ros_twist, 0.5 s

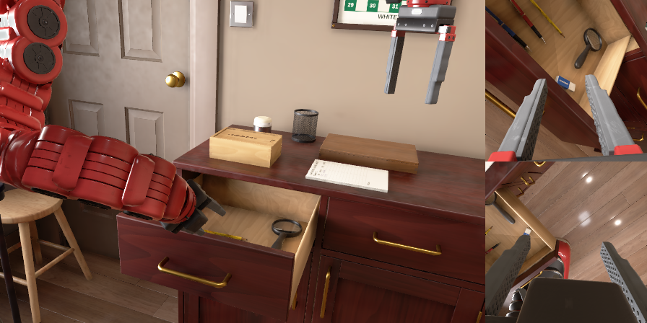R 699 -138 438, 0 0 -100, 0 -100 0, 80. L 381 -16 184, 59 53 -61, 74 -6 66, 43. Camera 153 -614 542, 41 84 -35, 91 -42 5

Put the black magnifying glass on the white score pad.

right_twist: {linear: {x: 0.000, y: 0.001, z: 0.000}, angular: {x: 0.00, y: 0.00, z: 0.00}}
right_gripper: {position: 0.080}
left_twist: {linear: {x: 0.143, y: 0.071, z: -0.072}, angular: {x: 0.34, y: 0.36, z: -0.46}}
left_gripper: {position: 0.043}
